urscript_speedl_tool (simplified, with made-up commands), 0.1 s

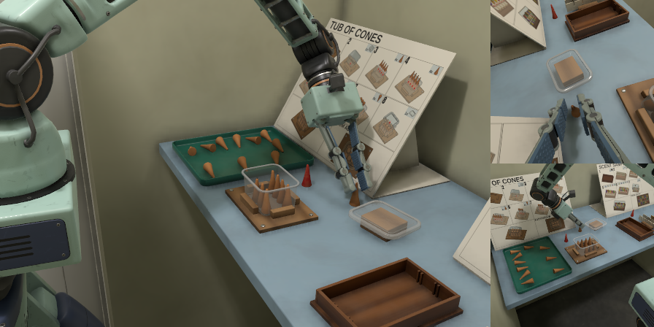R 202 427 851, 25 74 -62, -93 0 -37, 22. Camera 476, 0 42 91, 100 0 0

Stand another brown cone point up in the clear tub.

speedl(in_tool([0.014, 0.002, -0.011, 0.01, -1.04, -0.03]), a=5)
rq_move(215)
